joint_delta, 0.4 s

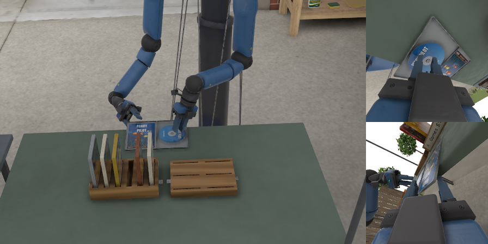R joints 22 0 53 -84 82 105, 450 -130 5, 53 85 0, 52 -33 -79, 52. L joints -15 -8 110 8 -82 74, 437 87 41, 28 -22 -93, 80 -49 35, 24. Torso joints 703. Base. Camera 1762 850 1303, -68 -38 -63, -47 88 -2

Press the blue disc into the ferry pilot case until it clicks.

L430619383431344585503 B500500500
